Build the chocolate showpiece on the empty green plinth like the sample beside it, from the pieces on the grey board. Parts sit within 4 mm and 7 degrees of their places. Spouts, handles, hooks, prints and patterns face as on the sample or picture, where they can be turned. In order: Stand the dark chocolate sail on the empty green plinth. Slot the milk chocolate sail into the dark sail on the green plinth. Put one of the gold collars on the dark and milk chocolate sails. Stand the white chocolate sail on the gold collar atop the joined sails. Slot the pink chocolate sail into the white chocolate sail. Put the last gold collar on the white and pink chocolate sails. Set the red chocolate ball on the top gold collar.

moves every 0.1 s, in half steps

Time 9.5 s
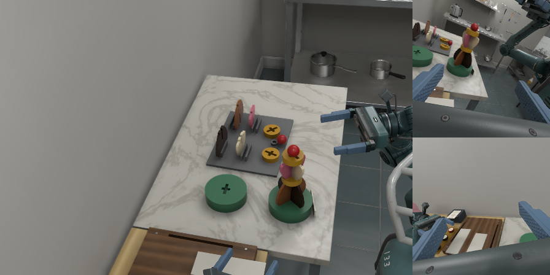C540 R559699485401507490490495599110e626757532 L511745431550508586586482452110e516805361

hold
R500496500 L500496500
R500482500e500482500 L500482500e500482500
R500466500e500466500 L500466500e502466501
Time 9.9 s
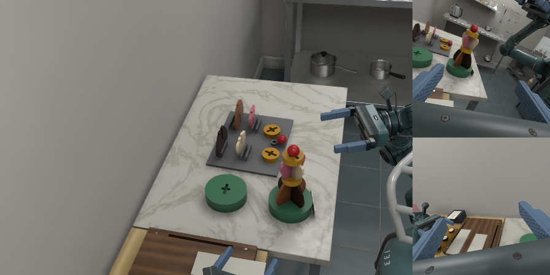C540 R559696485401507490490495599110e626756532 L510742431550508586586482452110e515803361

R500452500e500452500 L500452500e500452500
R500446500e498446499 L500446500e494448500
R500446500e498446499 L500446500e494450500
R501452498e498452499 L500452500e498454499
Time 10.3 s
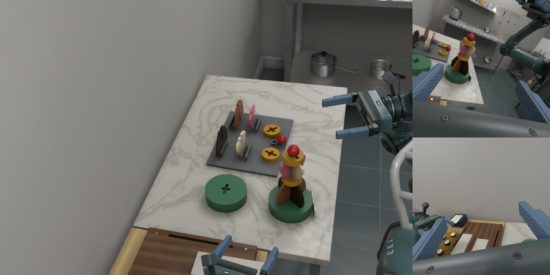C540 R559686485401507490490495599110e625745532 L511732431550508586586482452110e514793361

R500458500e500458500 L500456500e500458500
R500458500e500458500 L500458500e502458501
R500464500e502462501 L500464500e504462500
R500474500e504472500 L500474500e511470500
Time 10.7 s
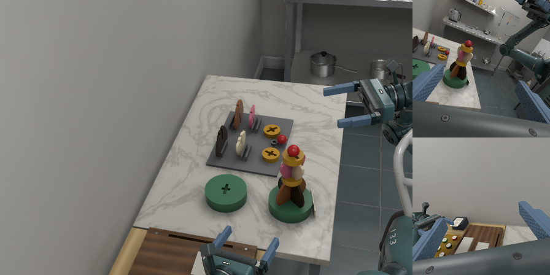C540 R559677485401507490490495599110e625736532 L511723431550508586586482452110e515784361

hold
hold
R500500500
hold
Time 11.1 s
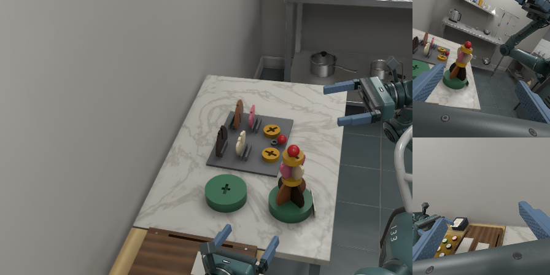C540 R559677485401507490490495599110e626735532 L511723431550508586586482452110e516782361

hold
hold
B500499501
B500497503
B500494505
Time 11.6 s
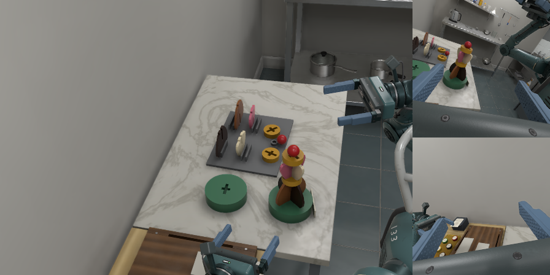C540 R559677485401507490490495599110e626734532 L511723431550508586586482452110e516782361

B501492507
B501490510
B501488512
B501485514
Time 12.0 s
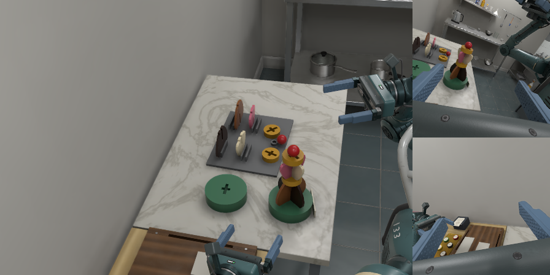C540 R560677486401507488488495599110e625734535 L512723431548508588587482454110e520782362

B501483515
B501482517
B501480519
B502478521
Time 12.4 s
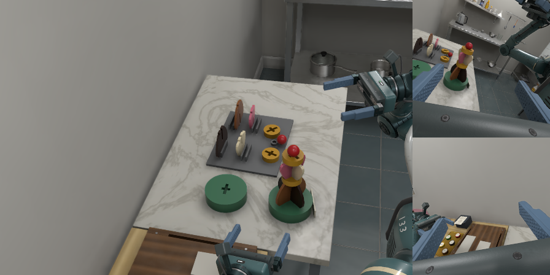C540 R561677489402507483482495598110e624734541 L517723432543508590589482459110e527782363

B502475523
B502474524
B502472526
B503470528
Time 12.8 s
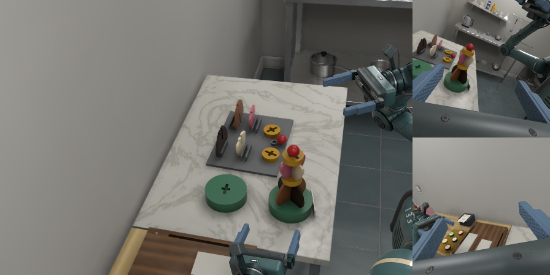C540 R563677493403507476475495597110e622734550 L522723433537508593592482465110e538782365

B503468530
B503468530
B503466532
B503464533
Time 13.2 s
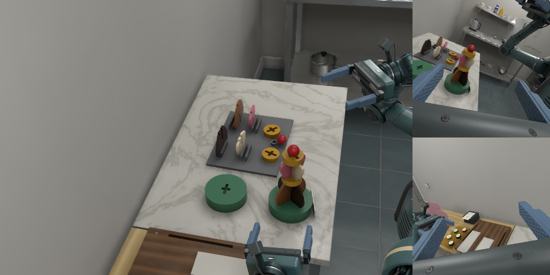C540 R564677499406507468467495594110e618734560 L529723435528508596595482473110e550782368

B503463535
B503463535
B504462536
L500500500 B504460537
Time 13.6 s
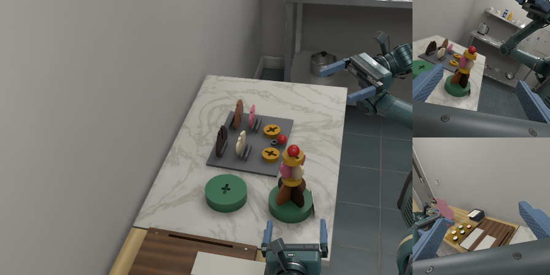C540 R565677505410507458458495590110e612734571 L537723438518508598597482483110e565782374

B504459538
B504459539
B504458540
B504458540
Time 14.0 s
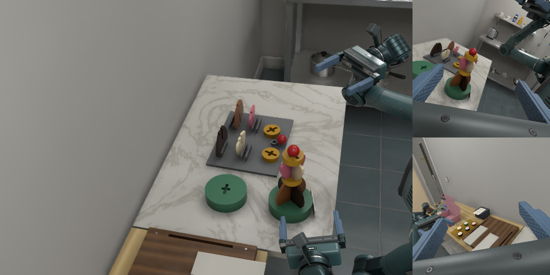C540 R565677512415507448448495585110e605734583 L545723442507508599598482494110e579782382

B504457540
B504457540
B504458539
B504458540
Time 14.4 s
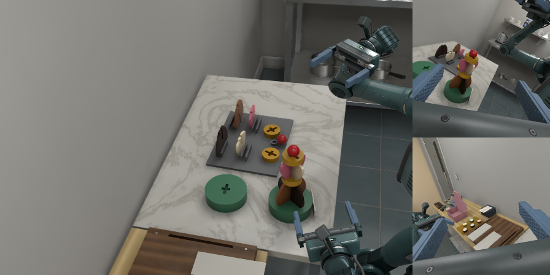C540 R565677519420507440440495579110e596734594 L552723447497508600598482504110e594782391

B504458540
B504458540
B504458539
B504458539
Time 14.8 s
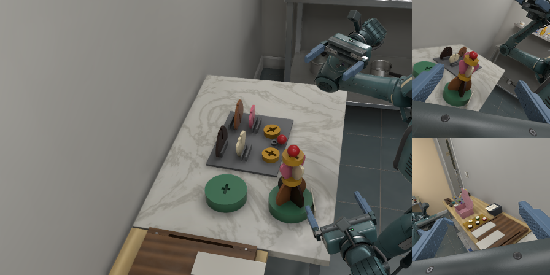C540 R563677526429507430430495571110e586734604 L560723454484508598597482517110e607782403

B503460537
B503460537
B504461536
B504462536
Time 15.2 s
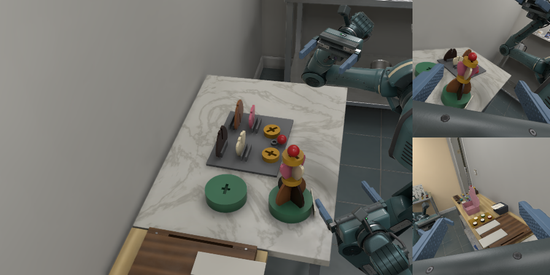C540 R562677533437507423423495563110e575734613 L566722460474508596595482527110e618782415

B503464534
B503465533
B503466532
B503467531
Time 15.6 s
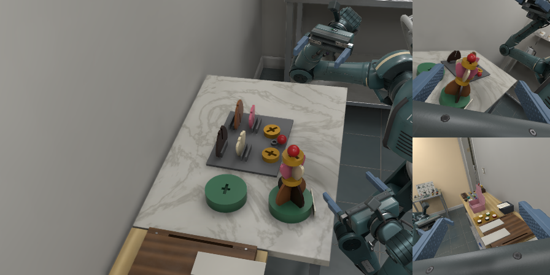C540 R560677538444507418417495556110e565734619 L570722466466508594592482535110e627782426

B503468530
R500500500 B502470528
B502472526
B502474524
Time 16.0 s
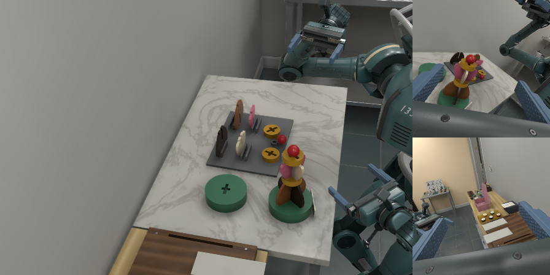C540 R557677543451507413413495548110e556735624 L574723472457508590588482543110e634782437

B502476523
B502478521
B502479520
B501481517
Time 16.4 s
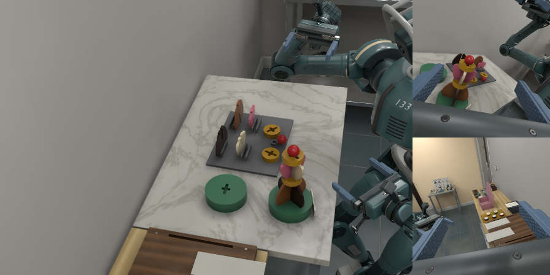C540 R555677546457507410410495543110e549735627 L576723477452508587585482549110e638782445

B501483515
B501486513
B501488512
B501490510
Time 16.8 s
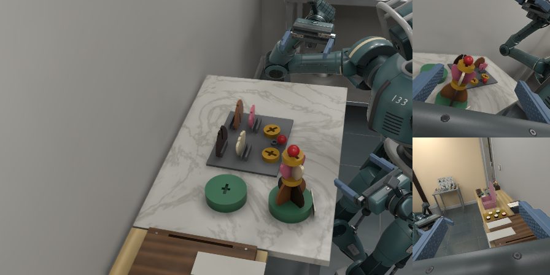C540 R553677548461507408408495539110e544735629 L577723480448508585583482552110e641782450

B500492507
B500495505
B500497503
hold
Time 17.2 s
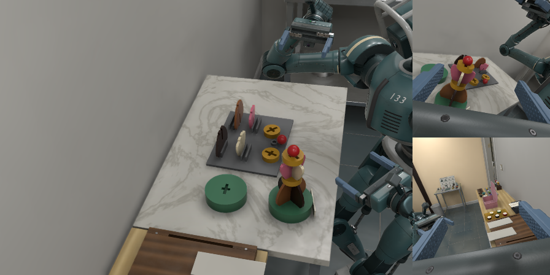C540 R553677549462507408407495538110e543735630 L578722481447508584582482554110e642782453

hold
hold
hold
R483520510505500498460
R466542521510500496460
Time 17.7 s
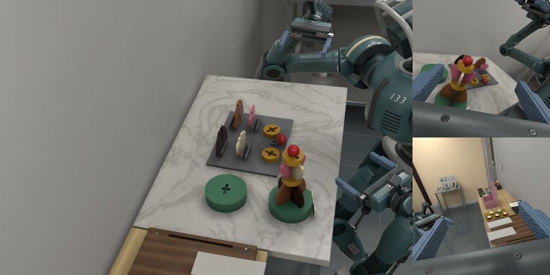C540 R552678550462509408407495537105e543736631 L578723481447508584582482554110e642782453

R447564535521500491460
R441576541526500489460
R435584543531500487460
R433584544531500487460
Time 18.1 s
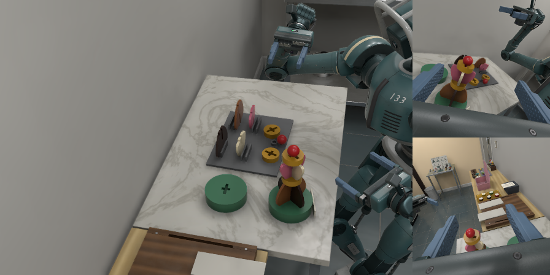C540 R540693558464527411407496536069e547744641 L578723481447508584582482554110e642782453

R435584545531500487468
R434584547531500487500e521524534
R434584547531500487500
R434584547531500487500
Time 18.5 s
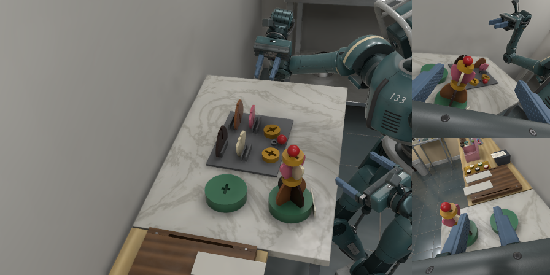C540 R526710567468549419406497535037e552749649 L578722481447508584582482554110e642782453

R434582547530500488500
R433582549530500488500
R436582548530500488500
R436582548531500487500
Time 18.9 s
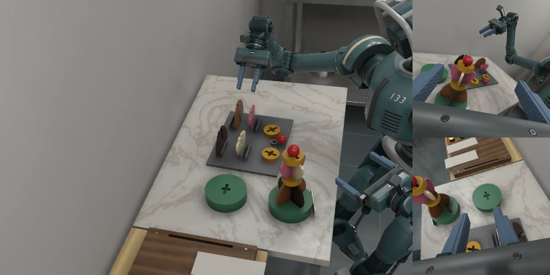C540 R514726576473566430406498534037e554749653 L578723481447508584582482554110e642782453

R436584548531500487500
R438584547530500488500
R444588544532500489500e498486506
R446592543532500489500e497486503
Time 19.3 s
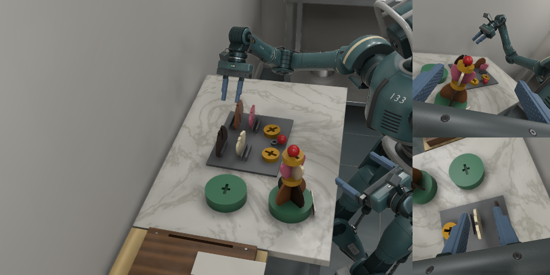C540 R500746587482584448405500532037e554748654 L578723481447508584582482554110e642782453

R457594537530500488500
R469594529528500490500
R483576515519500495500
R493554506
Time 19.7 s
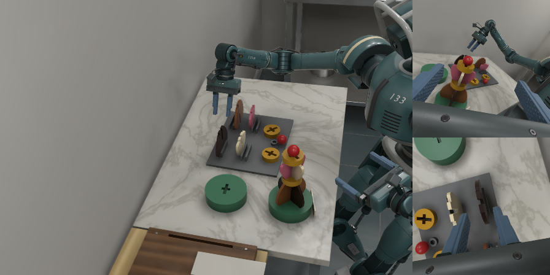C540 R494764593488593465405500532037e554748653 L578723481447508584582482554110e642782453

R497528501
R499510502
hold
hold
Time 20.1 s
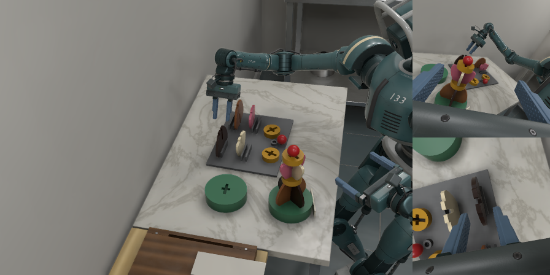C540 R493768593488593466405500532037e554749653 L578723481447508584582482554110e642782453

R503522493501500498500
R503544486503498499487
R503560488
R501560496
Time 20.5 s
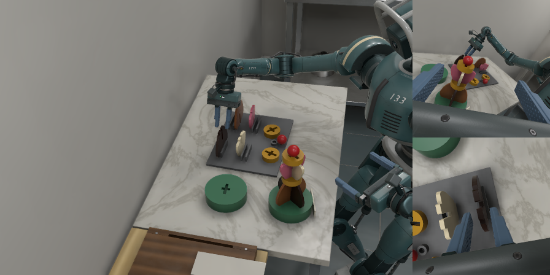C540 R494777591489594466405500531024e555752653 L578723481447508584582482554110e642782453

R501550503
R499532502
R500514500
hold
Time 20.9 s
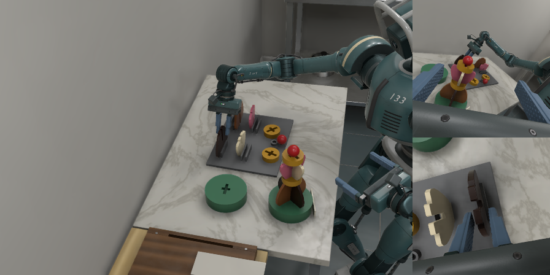C540 R494783591489594466405500531024e557755654 L578723481447508584582482554110e642782453

hold
R498498499500500500485
hold
hold
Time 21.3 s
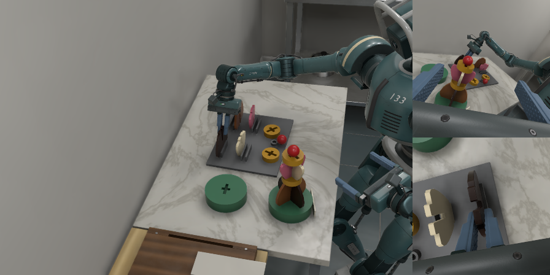C540 R494783591489594466405500531009e557755654 L578723481447508584582482554110e642782453

hold
R500500500500500500497
hold
hold
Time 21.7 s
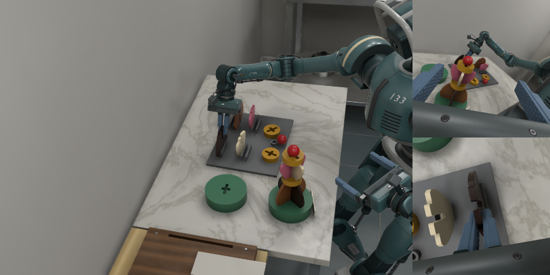C540 R494783591489594466405500531008e557755654 L578723481447508584582482554110e642782453

R500478500
R501454496
R502440479
R501442455500498500500
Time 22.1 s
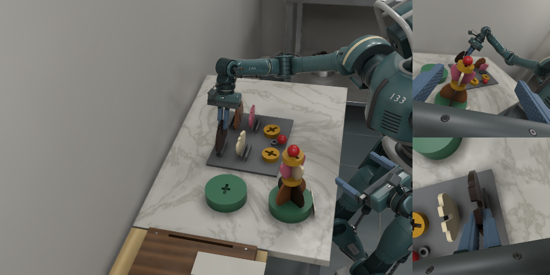C540 R494774589489594466405500531008e555752652 L578722481447508584582482554110e642782453

R502458425
R502476402500496500500
R503490389e471500417
R501494390498496499500
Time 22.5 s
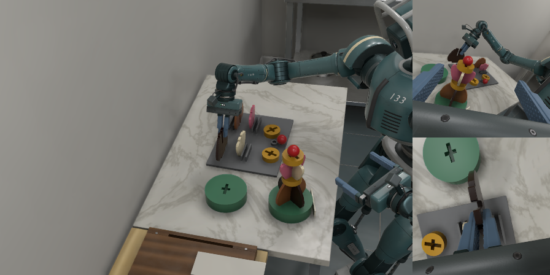C540 R494769569490594466404500529008e548750639 L578722481447508584582482554110e642782453

R501496389498496499500
R501496389500496500500
R502500391500496500500
R503504400
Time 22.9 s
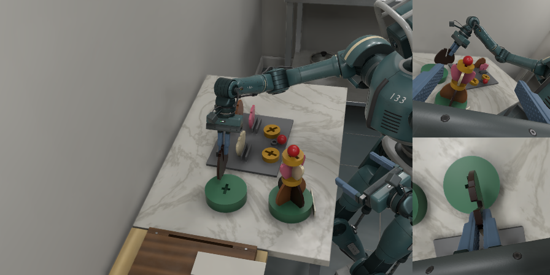C540 R495769546492594466403501526008e544747621 L578723481447508584582482554110e642782453

R502516425499498502500
R500524457
R501520481
hold
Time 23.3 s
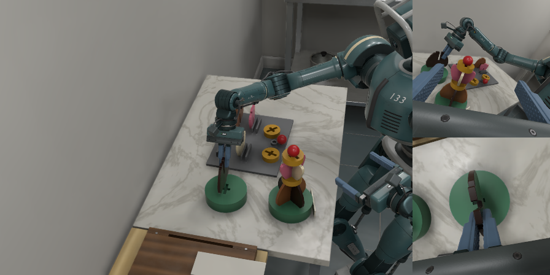C540 R495772538491594466403500525008e544747612 L578723481447508584582482554110e642782453

hold
hold
hold
R503500497498498499500
R505500493
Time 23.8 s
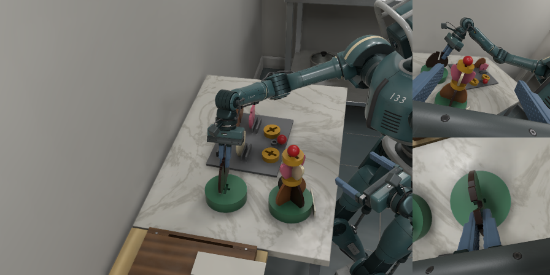C540 R495772537491593465403500524008e544747613 L578723481447508584582482554110e642782453

R507500492500496500500
R505504493
R503508497
R501512498
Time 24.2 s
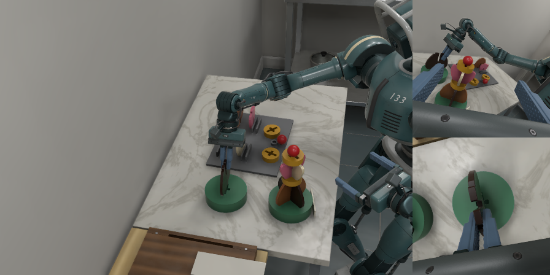C540 R496773536492593465403500523008e544748612 L578723481447508584582482554110e642782453

R500510500
R500512500
R500512500
R500512500
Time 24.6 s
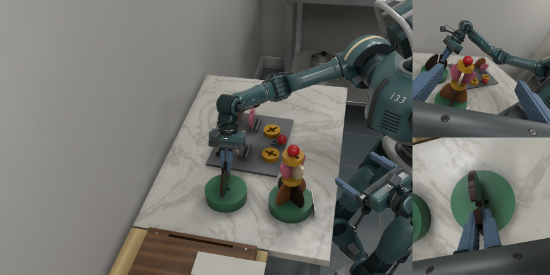C540 R496776536492593465403500523008e544749612 L578723481447508584582482554110e642782453

R500512500
R500512500
R500510500
hold
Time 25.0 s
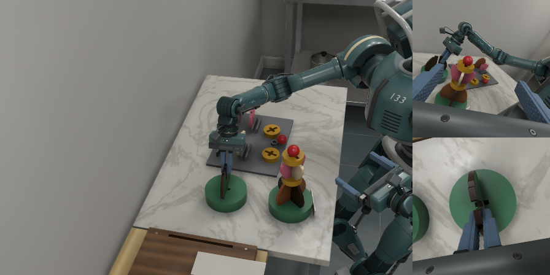C540 R496778536492593465403500523008e544750612 L578722481447508584582482554110e642782453

hold
R500502500501500498514
hold
R500502500500500500500
hold
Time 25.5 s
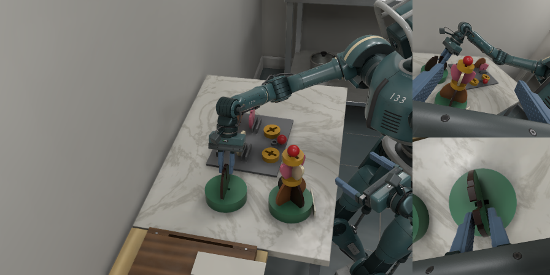C540 R496778536492594466403500523022e544750612 L578723481447508584582482554110e642782453

R500490500
R500466500
R501444503
R503432510e493472497
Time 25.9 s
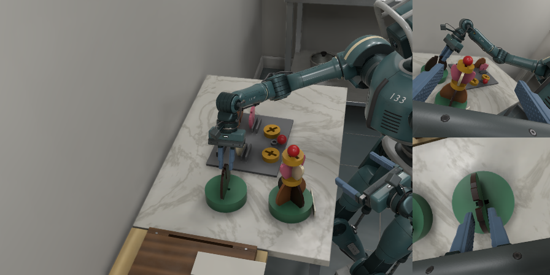C540 R496772536492594466403500523022e544747612 L578723481447508584582482554110e642782453

R505436530e496484516
R510454566
R513476598500502500515
R516494610
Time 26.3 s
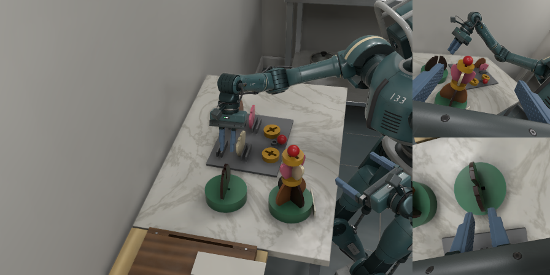C540 R498762548491593465403500523022e543746621 L578723481447508584582482554110e642782453

R518502611503502499500
R518502611503502499500e521498603
R517502608
R516504610501502498500
